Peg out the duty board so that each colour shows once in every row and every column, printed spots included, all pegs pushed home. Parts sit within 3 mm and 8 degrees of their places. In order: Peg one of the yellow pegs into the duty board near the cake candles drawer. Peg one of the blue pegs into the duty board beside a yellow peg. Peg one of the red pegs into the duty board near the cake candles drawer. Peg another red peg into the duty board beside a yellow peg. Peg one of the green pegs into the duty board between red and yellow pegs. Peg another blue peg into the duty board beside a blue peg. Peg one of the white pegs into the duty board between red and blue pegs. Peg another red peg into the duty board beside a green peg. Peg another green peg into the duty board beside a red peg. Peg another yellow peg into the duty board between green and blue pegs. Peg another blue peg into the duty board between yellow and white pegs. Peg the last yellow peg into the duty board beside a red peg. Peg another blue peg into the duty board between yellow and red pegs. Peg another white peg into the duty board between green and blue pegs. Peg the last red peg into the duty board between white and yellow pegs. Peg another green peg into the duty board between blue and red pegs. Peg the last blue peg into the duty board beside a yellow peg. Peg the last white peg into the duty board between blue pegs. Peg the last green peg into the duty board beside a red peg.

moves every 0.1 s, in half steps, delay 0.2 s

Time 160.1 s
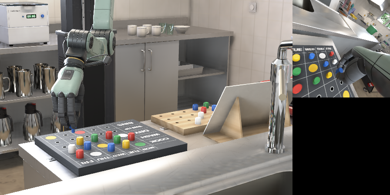C514 R443609603501600501475501403011t520540648i531572649m508570650r486552568e455560717

R499518498
Rt501517494i498491497m499491496
R503502501t501515495i499492497m499492496r500500499
Rt500514496i499493498m499493497
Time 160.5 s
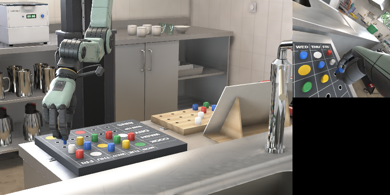C514 R441614601501600501475501403012t520540648i531572649m508570650r486552568e455559716

hold
hold
R498504501
R496508502
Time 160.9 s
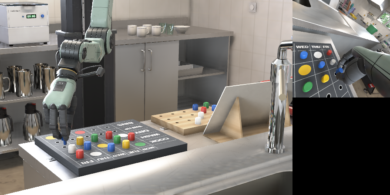C514 R441614600500600500475500403012t519540648i531572650m508570649r486552567e455559716

R498514501
R500516500
R500512500
hold
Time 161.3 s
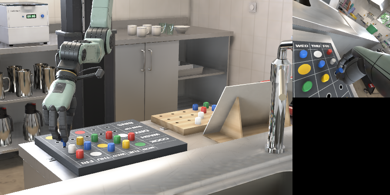C514 R440617601501600500475500403012t519540648i531572650m508570650r486552567e454559716

hold
hold
R500508500
R500516500
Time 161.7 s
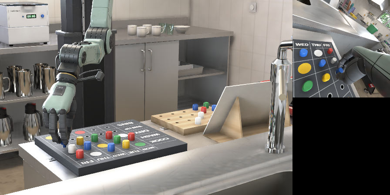C514 R440618601500600500475500403012t519540648i531572650m508570650r486552567e454559716

R500518500
R500514500t501511497i498495498m500495498
R500504500t500504499i499498499m500498499
R501502502t500500499i500501500m500501500
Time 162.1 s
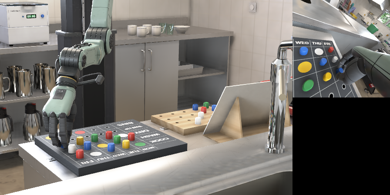C514 R440621600500600500475500403012t519540648i531572650m508570649r486552567e454559716

R500502500t500499500
R500500500i500501500m500501500
R501492502t500499500i500501500m500501500
R501484502t500498500i500503500m500504500
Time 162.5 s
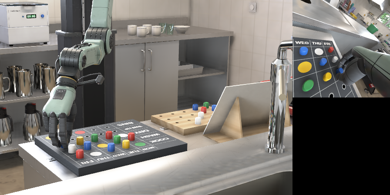C514 R440621601500600500475500403015t519538648i531573650m508571649r486552567e454559716

R500472500t500493500i500507500m500510500r500498504
R504464503r500497507
R520462515t501496500m500505500r500497509
R541466531r500499507
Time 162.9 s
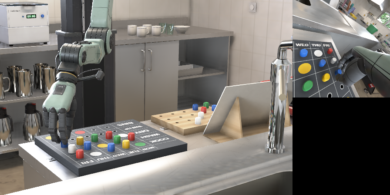C514 R441615601500600500475500403028t519532648i531580650m508580650r487550571e455560717

R562476548r500500505
R579486560m501500500r500500503
R584496564r500500502
R584500564
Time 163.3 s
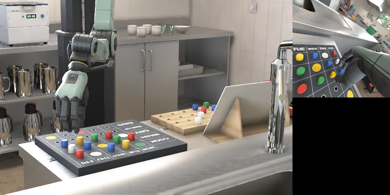C514 R454609611500600499475500403030t519531648i531581650m508581650r487549578e459564727

R585502564r500500501
R585502564
R584502564
R584502564
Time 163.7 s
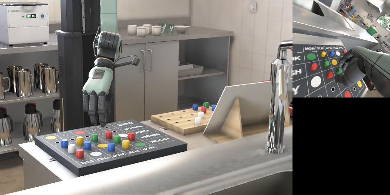C514 R472609625500600499475499403031t519531648i531581650m509581650r487549580e463567739

R585502564
R585502562
R584500564
R584500564
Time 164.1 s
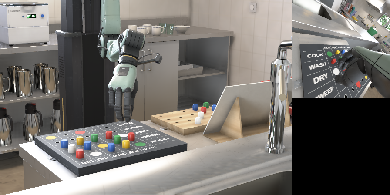C514 R491609639500600499475499403031t519531648i531581650m509581650r487548580e464569749

R585502564
R585502564
R585500564
R585500564
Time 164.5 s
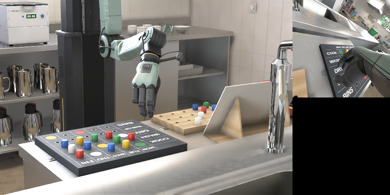C514 R509609653500600499475499403031t519531648i531581650m509581650r487549580e465569753

R585502564
R585502564
R585500564
R584500564
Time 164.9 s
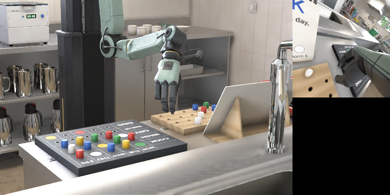C514 R528609667500600499475499403031t519531648i531581650m509581650r487549580e468569753

R585502564
R585502564
R585500564
R585500564
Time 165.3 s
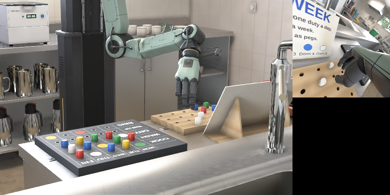C514 R546609681500600499475499403031t519531648i531581650m509581650r487549580e475568752

R585500564
R583502563
R575510555
R562518548
